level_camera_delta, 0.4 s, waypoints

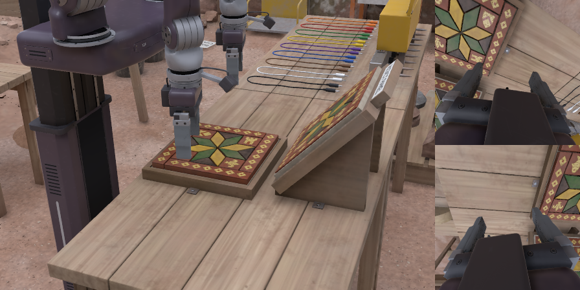R -72 524 1050, 0 100 0, 13 0 99, 94. L 32 525 1438, 0 100 0, 13 0 99, 94. Base. Camera 711, -1 45 89, 100 3 0

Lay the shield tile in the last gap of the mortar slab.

done
